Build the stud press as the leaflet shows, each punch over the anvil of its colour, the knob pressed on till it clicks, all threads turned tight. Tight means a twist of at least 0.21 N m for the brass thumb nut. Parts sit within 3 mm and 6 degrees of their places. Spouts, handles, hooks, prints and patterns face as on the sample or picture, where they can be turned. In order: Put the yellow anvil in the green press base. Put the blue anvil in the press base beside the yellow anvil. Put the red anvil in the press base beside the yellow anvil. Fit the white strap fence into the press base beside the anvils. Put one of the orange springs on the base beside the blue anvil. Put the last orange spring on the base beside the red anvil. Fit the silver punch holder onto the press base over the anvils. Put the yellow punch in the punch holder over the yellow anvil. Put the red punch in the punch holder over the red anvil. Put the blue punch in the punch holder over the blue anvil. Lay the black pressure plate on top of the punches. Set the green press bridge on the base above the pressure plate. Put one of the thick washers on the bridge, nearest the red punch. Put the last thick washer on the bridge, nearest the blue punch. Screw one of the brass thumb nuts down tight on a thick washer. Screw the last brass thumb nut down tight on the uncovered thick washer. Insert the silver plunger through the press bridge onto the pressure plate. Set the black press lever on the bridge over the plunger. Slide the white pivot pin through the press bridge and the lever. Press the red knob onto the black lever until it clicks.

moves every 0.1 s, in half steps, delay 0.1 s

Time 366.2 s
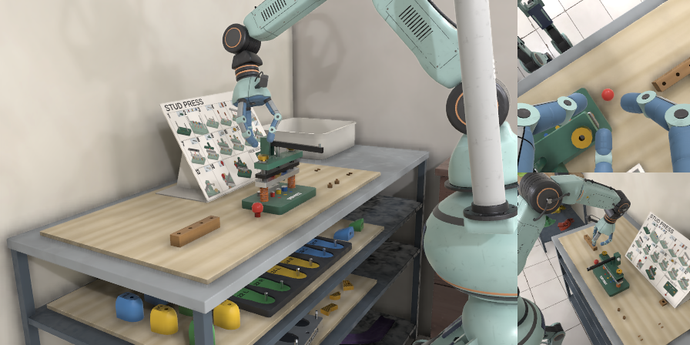C515 R497568560514594470401516503038t500473647i524514646m477513646e559467548

R496594482537470519500
R498594486531472523500
R500588491523478521500
R500568496511488513500
R500548500504494505500
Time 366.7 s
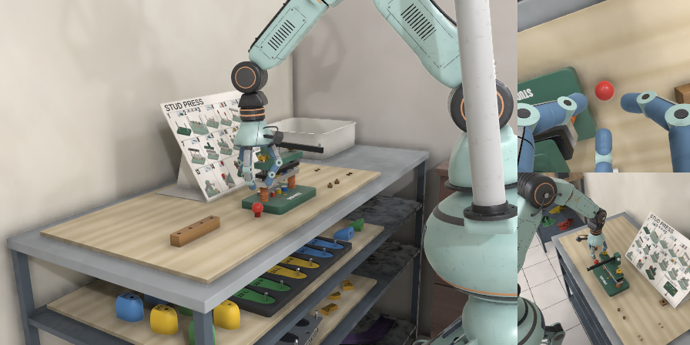C515 R496594556501600500402501480038t500473647i524514646m477513646e556468543

R502524501
R500506500
R500500500
hold
R500502500
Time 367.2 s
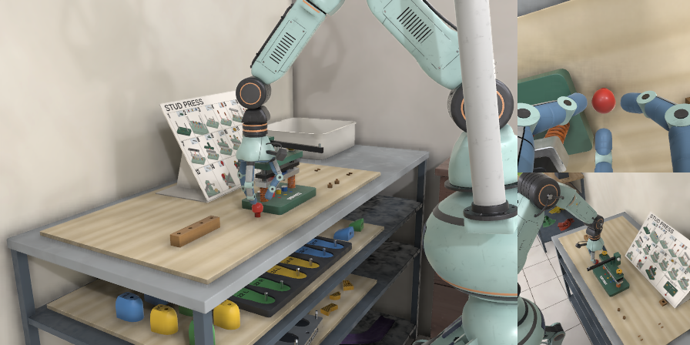C515 R496597556501600500402501479038t500473647i524514646m477513646e554470543

R500512500
R500524500
R499530502500502500500
R499526502
R500516500
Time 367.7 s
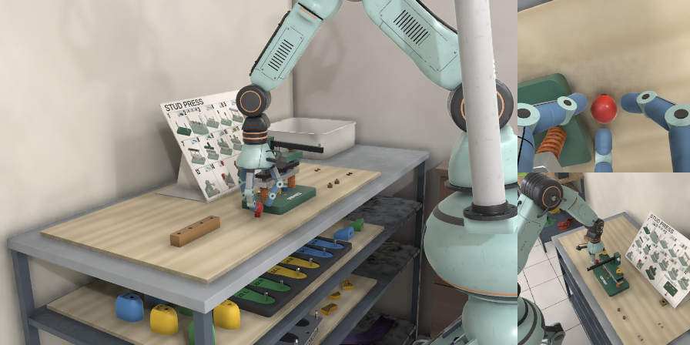C515 R496603557501600500402501480038t500473647i524514646m477513646e551473544

hold
hold
hold
Rt500505500i496498500m504498500
hold
Rt500505500i496498500m504498500
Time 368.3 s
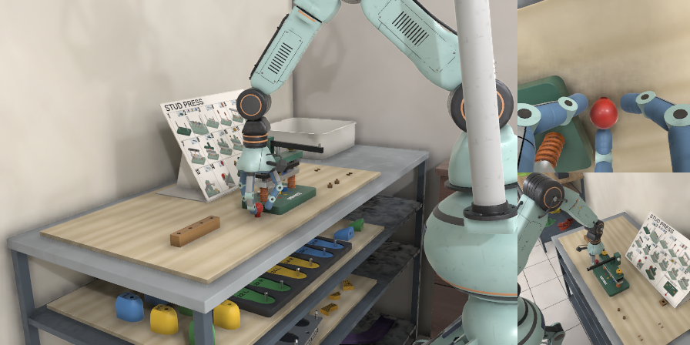C515 R496603557501600500402501480031t500477647i521512646m480512646e551473544

Rt500505500i496498500m504498500
Rt500505500i496498500m504498500
Rt500505500i496498500m504498500
Rt500502499i498498499m502498499
Rt500506497i492495496m509495496
Rt500511494i486491492m515491492
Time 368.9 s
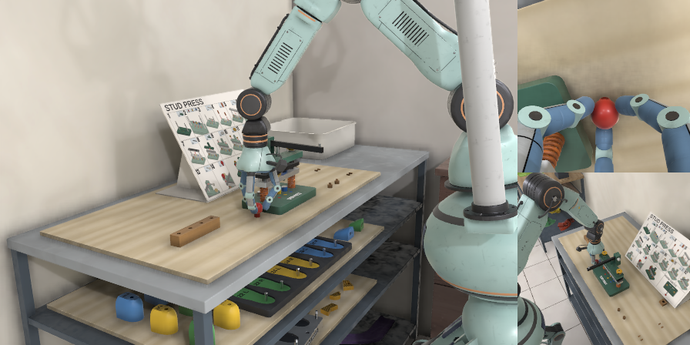C515 R496603557501600500402501480025t500481647i518511647m482511647e551473544

Rt500513494i484491491m516490491
hold
hold
R500490500
R500482500
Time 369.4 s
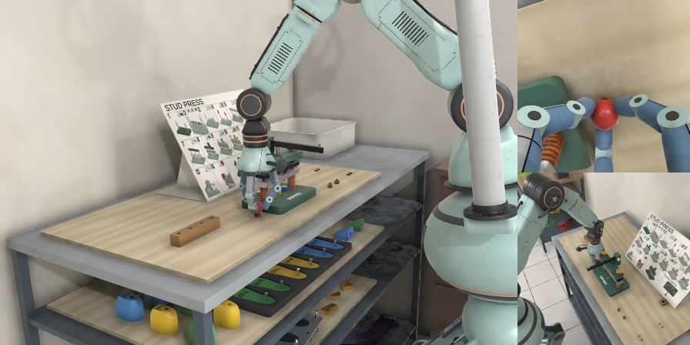C515 R496603557501600500402501480022t500482646i517510646m483510646e551473544

R500480500
R500482500
hold
R500496500
hold
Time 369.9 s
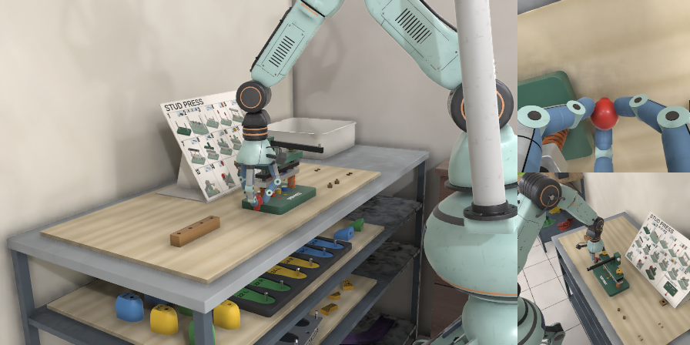C515 R496599557501600500402501480022t500482646i517510646m483510646e553471543

hold
R499482488
R502462479
R519440481
R541424490500502500500
R557414502500512500500
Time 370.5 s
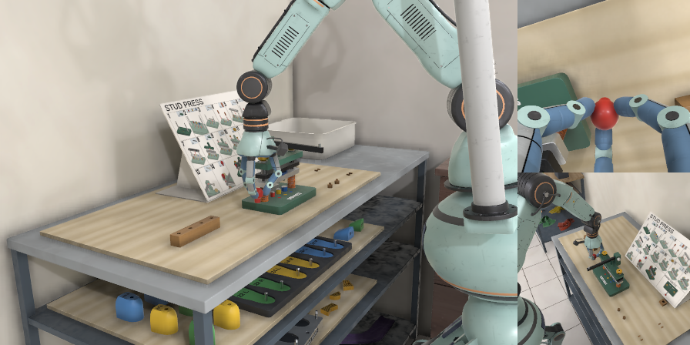C515 R500587553500600501402500481022t500482646i517510646m483510646e562463540

R566416511502524501500
R567422519502530501500
R570426525502534501500
R577432530502534501500
R577440535502528501500
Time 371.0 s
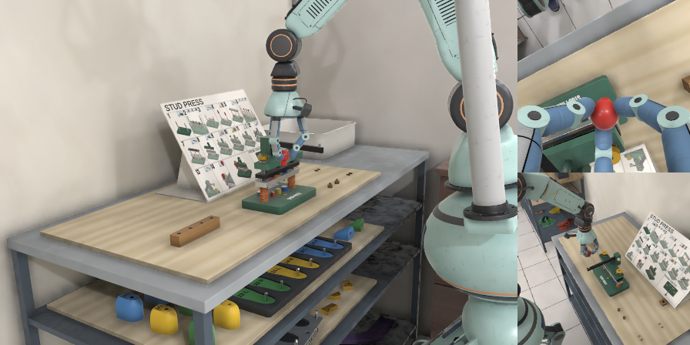C515 R517567558498600502400498505022t500482646i517510646m483510646e588450535

R576454541503518499500
R573470546501510498500
R553492541
R535510533501500498500i486492493m516491491
R515512519
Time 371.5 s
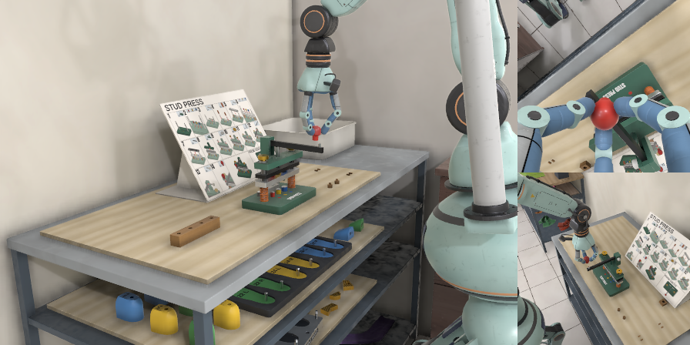C515 R536559569498600503401498517022t500482646i517510646m483510646e600447531

hold
R500500500
hold
hold
R499502502
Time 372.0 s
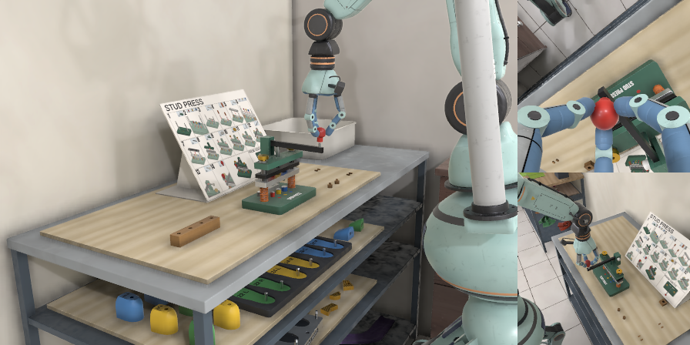C515 R536560570499600503401498517022t500482646i517510646m483510646e600447532

R499504502500498500500
R502504501
hold
R500500500
hold
hold
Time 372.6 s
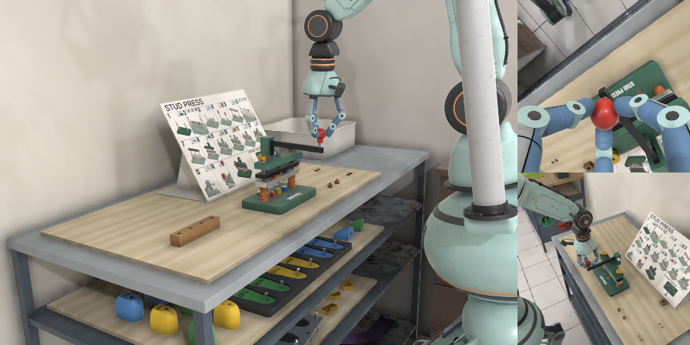C515 R536560570499600503401498516022t500482646i517510646m483510646e600447532

hold
R499502502499500502500
hold
R500500500
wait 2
R500504500
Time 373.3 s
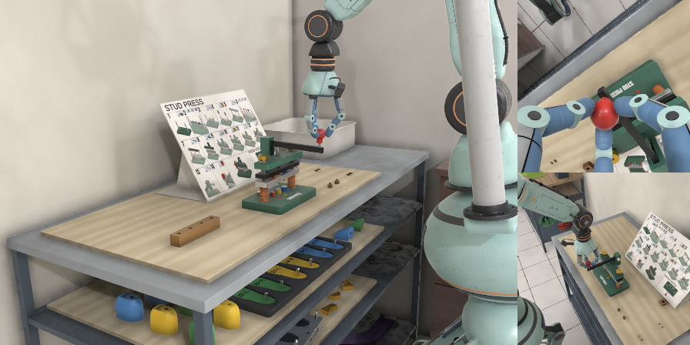C515 R536561570498600503401497516022t500482646i517510646m483510646e600447532

R500508500498500499500
R500510500
R500510500
R500506500
hold
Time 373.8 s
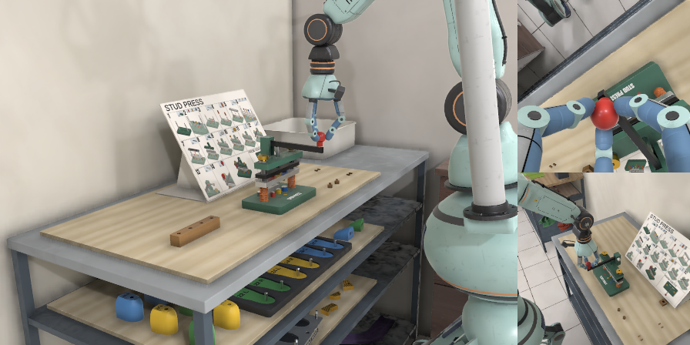C515 R536563570498600502401498516022t500482646i517510646m483510646e598448533

hold
R500504500t500514493i482491491m519489489
R500510500t500522488i474486484m527484481
R500512500t500522487i473485482m528484479
R498514499i473485482
R497518501t500522488m528484481
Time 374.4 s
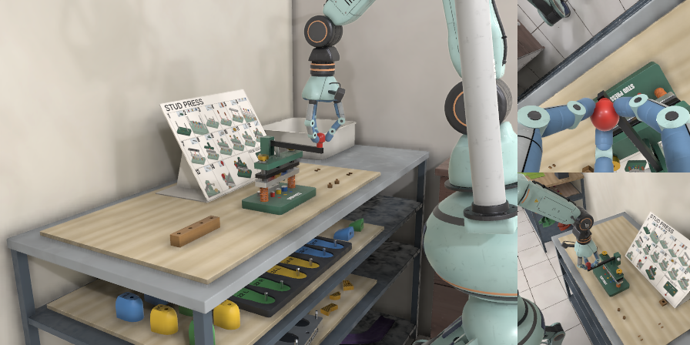C515 R536564570498600502401498516021t500483645i517510645m484510645e597448533

R499520502
R499522502
R497526501
R497530501
R499532502
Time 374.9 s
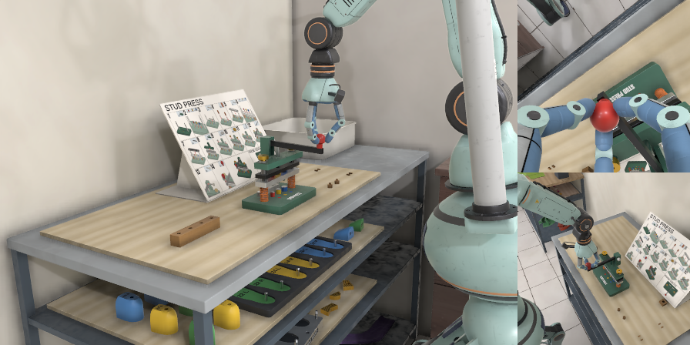C515 R536565570498600502401497516021t500482645i516509645m484509645e597448534

R499532502
hold
Ri473485483m526485483
hold
Rt500521489i475486485m525486485
R500522500t500518491i478488488m522488488
R500516500t500516492i480489490m520489490
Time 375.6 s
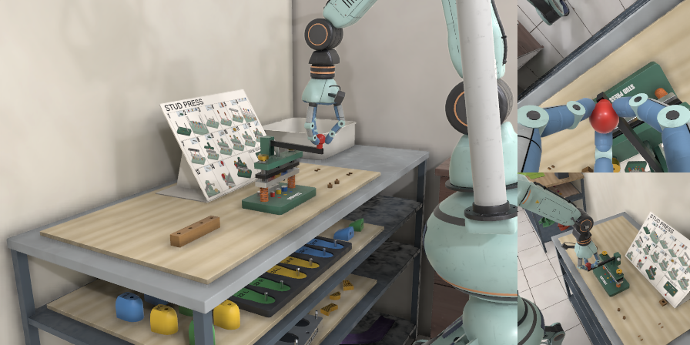C515 R536565570498600503401497516021t500482645i517509644m484509644e597448534

R500510500t500515493i482490491m518490491
R500504500t500514494i483491492m517490492
R500500500m516491492
R500496500t500513494i484492492m516491492
R500490500i484492492
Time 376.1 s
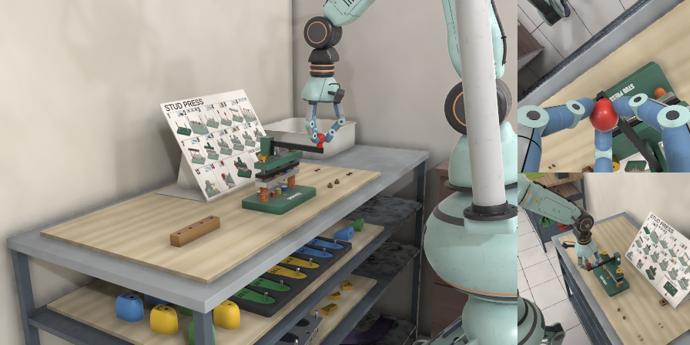C515 R536564570498600502401498516022t500481646i517509645m484509645e597448533

R503486499m516491492
Rt500513494i485492493
R500496500m516491492
Rt500512495
hold
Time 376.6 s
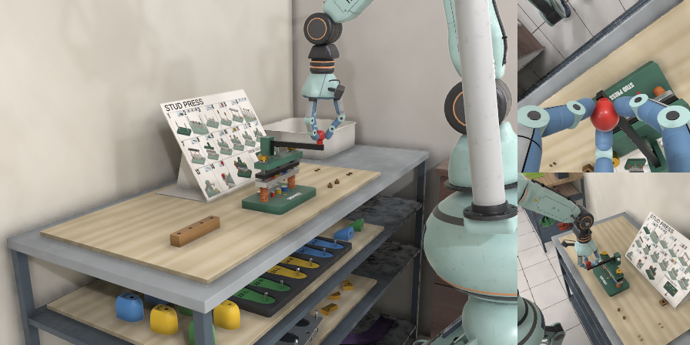C515 R536562570498600502401498516022t500482646i517510645m483510646e598447533

hold
hold
R500502500
R501506503
R501508503
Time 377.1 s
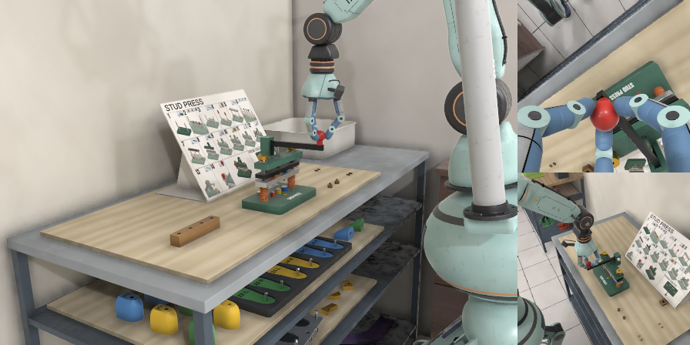C515 R536563570498600502401498516022t500482646i517509645m484510646e598448533

R500506500
R500504500
R500502500
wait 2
Rt500506497i492496496m508495496
Rt500500499i499500500m501500500
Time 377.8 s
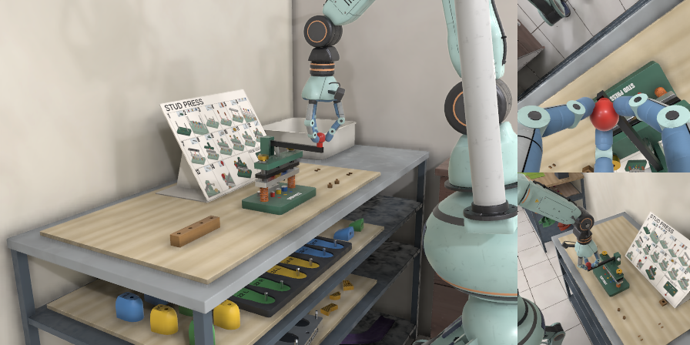C515 R536564570498600502401498516022t500481646i517509645m484510646e597448533

Rt500498500i502501500m498501500
Rt500496500i503502500m497502500
Rt500496500i503502500m497502500
Ri503502500m497502500
Rt500497500i501501500
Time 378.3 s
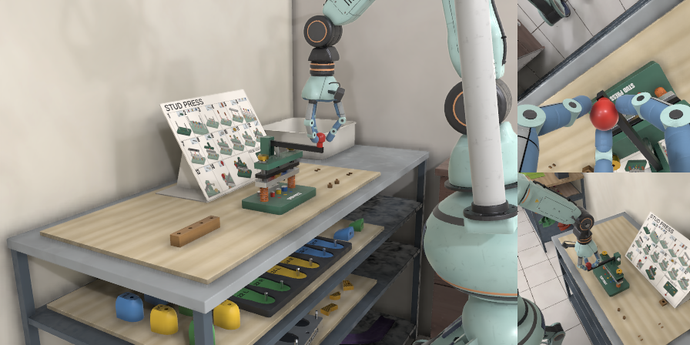C515 R536564570498600502401498516032t500476646i521512646m479512646e597448533

Ri501501500
Ri501501501m499501501
Rm499501501
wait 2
R500486500
R500470500
R500460500
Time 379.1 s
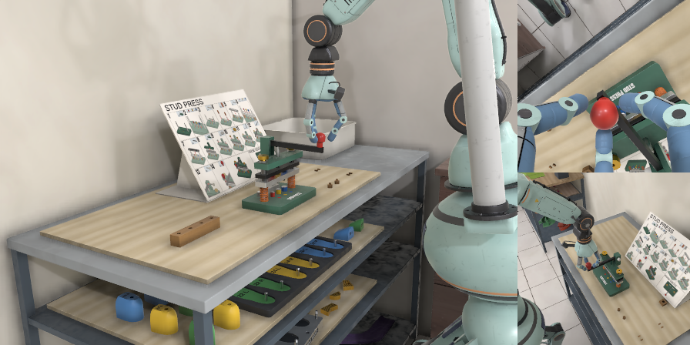C515 R536560570498600502401498516036t500474646i523513647m478513647e599447532

R499456502
R494442504
R490426506
R486414509
R484410510
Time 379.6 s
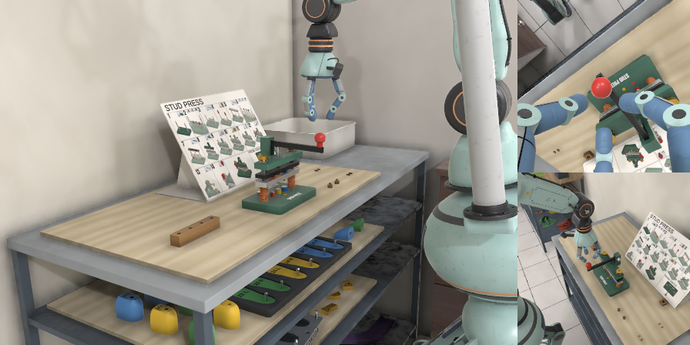C515 R535545571498600502401498516036t500474646i523513647m478513647e605446529

R483416511
R483424511
R486442511
R487462507
R493482505
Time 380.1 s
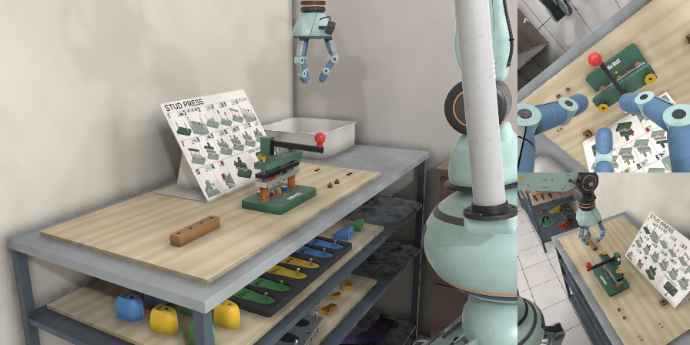C515 R530525574498600502401498516036t500474646i523513647m478513647e605446528

R497494501
R500500500
hold
hold
hold
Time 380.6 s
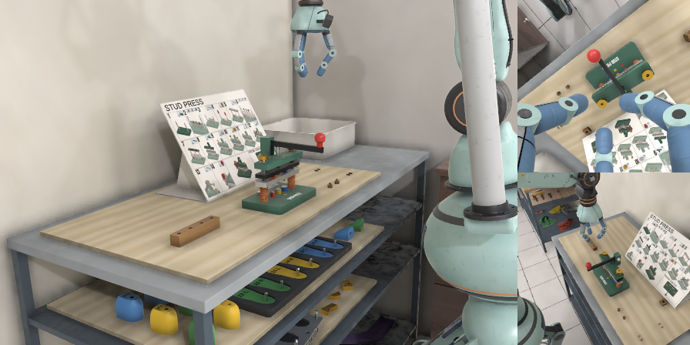C515 R530524575498600502401498516036t500474646i523513647m478513647e605446529

hold
hold
hold
hold
hold
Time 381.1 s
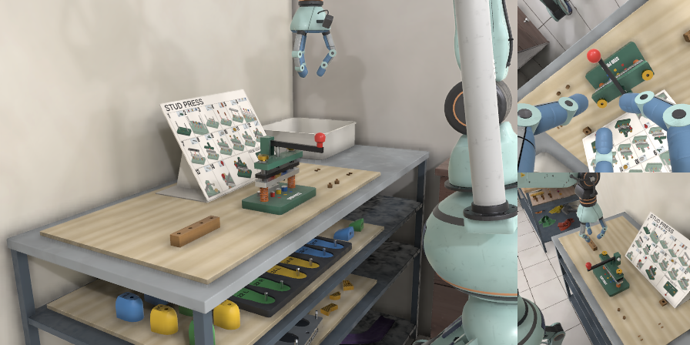C515 R530524575498600502401498516036t500474646i523513647m478513647e605446529

hold
hold
hold
hold
hold
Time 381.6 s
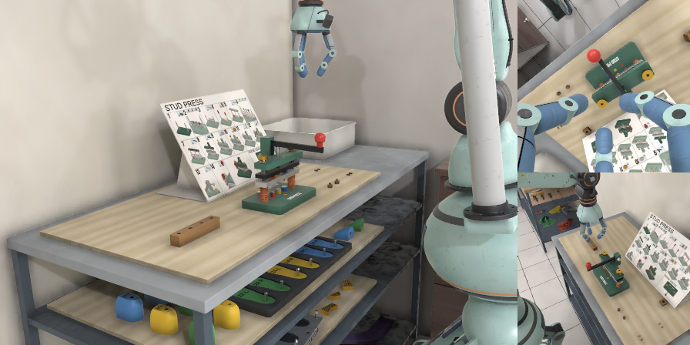C515 R530524575498600502401498516036t500474646i523513647m478513647e605446529

done
